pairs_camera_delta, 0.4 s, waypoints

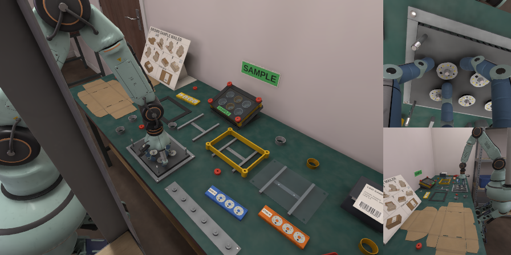R -123 125 875, 4 76 65, -45 -57 69, 44, tips 0 -30 146, 26 15 146, -26 15 146. Base. Camera 694, -4 -76 -65

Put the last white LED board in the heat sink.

position x=+1 y=-8 z=-8 grip=-23 thumb thumb_x=+0 thumb_y=+12 thumb_z=-4 index index_x=-13 index_y=-8 index_z=-5 middle middle_x=+15 middle_y=-8 middle_z=-5
